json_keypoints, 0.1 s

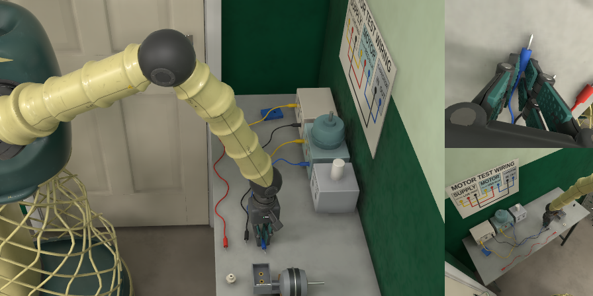R 720 -357 20, 1 0 -100, -100 -1 -1, 11. Camera 457 -1335 1323, 11 72 -69, 99 -15 0
{"arm": {"points": [719.6, -356.3, 140.0, 735.9, -356.5, 20.1, 704.9, -357.0, 19.9]}}

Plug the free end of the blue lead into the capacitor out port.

{"arm": {"points": [721.8, -354.0, 154.0, 732.6, -353.4, 34.1, 712.5, -355.1, 34.0]}}
